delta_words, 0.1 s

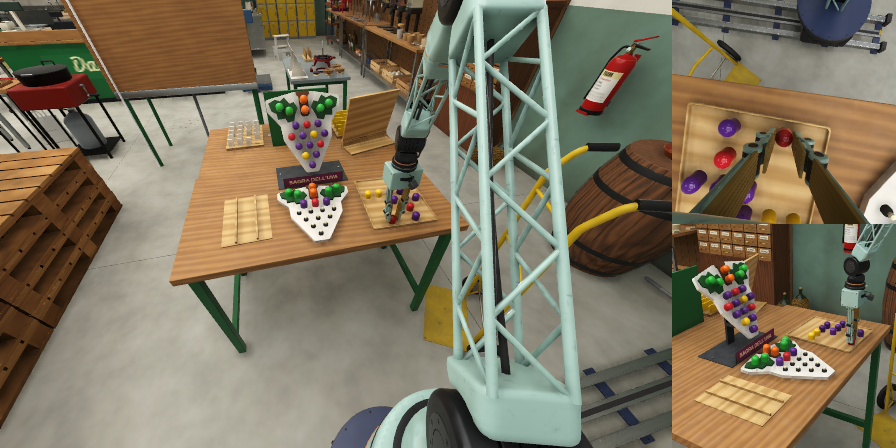R 243 726 795, 0 100 0, -97 0 -23, 33. Camera 1591, 0 70 71, 100 0 0

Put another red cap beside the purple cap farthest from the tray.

R up 10 tipaway 0 close 33
